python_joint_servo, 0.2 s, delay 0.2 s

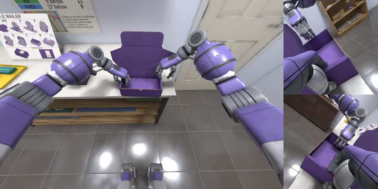R joints 77 28 -35 74 80 -92 -64, 551 -133 94, 0 1 -100, -2 100 1, 29, tips 15 26 124, 21 69 125, 4 70 127, -13 69 122. L joints 83 34 -61 71 95 -71 -65, 546 119 32, -1 -1 -100, -1 100 -1, 3, tips 15 -39 123, 21 -56 125, 4 -58 124, -13 -59 121. Torso joints 427. Base. Head 0 56. Camera 158 0 491, 56 0 -83, 0 -100 0
right.servo_j([1.340, 0.486, -0.603, 1.293, 1.401, -1.602, -1.110])
right.gripper.move(0.029)
right.move_thumb(0.015, 0.026, 0.124)
right.move_index(0.021, 0.069, 0.125)
right.move_middle(0.004, 0.070, 0.127)
right.move_ring(-0.013, 0.069, 0.122)
left.servo_j([1.442, 0.597, -1.060, 1.243, 1.659, -1.244, -1.138])
left.gripper.move(0.003)
left.move_thumb(0.015, -0.039, 0.123)
left.move_index(0.021, -0.056, 0.125)
left.move_middle(0.004, -0.058, 0.124)
left.move_ring(-0.013, -0.059, 0.121)
torso.move(0.427)
base.move(0.000, 0.000, 0.000)
head.move(0.001, 0.978)

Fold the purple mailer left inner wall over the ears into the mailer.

right.servo_j([1.446, 0.398, -0.631, 1.040, 1.368, -1.589, -1.235])
right.move_middle(0.003, 0.070, 0.126)
left.servo_j([1.504, 0.486, -1.048, 1.007, 1.662, -1.285, -1.250])
left.gripper.move(0.000)
left.move_thumb(0.021, -0.075, 0.102)
left.move_index(0.020, -0.036, 0.114)
left.move_middle(0.005, -0.049, 0.119)
left.move_ring(-0.011, -0.051, 0.118)
